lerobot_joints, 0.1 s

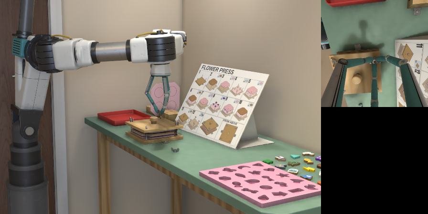R joints 104 45 -93 101 -85 91 -90, 525 -145 89, 0 0 -100, 82 -57 0, 10, tips 0 -10 199, 10 5 200, -11 6 200. Torso joints 256. Base. Camera -489 -1997 518, 47 86 -19, 88 -48 0
{"j1.pos": 103.8, "j2.pos": 45.5, "j3.pos": -93.2, "j4.pos": 101.1, "j5.pos": -85.2, "j6.pos": 90.6, "j7.pos": -89.7, "grip.pos": 6, "thumb_x.pos": 0.0, "thumb_y.pos": -10.2, "thumb_z.pos": 199.1, "index_x.pos": 9.8, "index_y.pos": 5.4, "index_z.pos": 199.8, "middle_x.pos": -10.9, "middle_y.pos": 6.2, "middle_z.pos": 199.6, "t1.pos": 256.1, "forward.pos": 0.0, "left.pos": 0.0, "turn_left.pos": 0.0}

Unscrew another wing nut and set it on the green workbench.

{"j1.pos": 104.5, "j2.pos": 46.4, "j3.pos": -92.8, "j4.pos": 101.2, "j5.pos": -84.6, "j6.pos": 91.5, "j7.pos": -88.8, "grip.pos": 0, "thumb_x.pos": 0.0, "thumb_y.pos": -6.7, "thumb_z.pos": 197.9, "index_x.pos": 4.8, "index_y.pos": 2.4, "index_z.pos": 197.9, "middle_x.pos": -4.9, "middle_y.pos": 3.4, "middle_z.pos": 197.3, "t1.pos": 256.1, "forward.pos": -0.1, "left.pos": 0.0, "turn_left.pos": 0.0}
